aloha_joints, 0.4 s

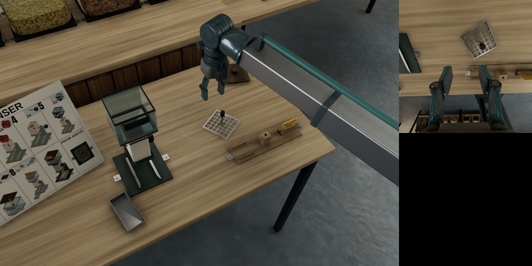R joints -18 96 223 213 0 -96 20, 896 280 976, 0 1 -100, -3 -100 -1, 46. Torso joints 613. Base. Camera 263 692 1750, 53 -30 -79, -49 -87 1
[-0.317, 1.684, 0.223, 0.213, 0.008, -1.680, 0.348, 0.48, 0.613, 0.000, 0.000, 0.000]

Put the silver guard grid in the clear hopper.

[-0.265, 1.586, 0.216, 0.207, -0.001, -1.584, 0.304, 0.48, 0.613, 0.000, 0.000, 0.000]
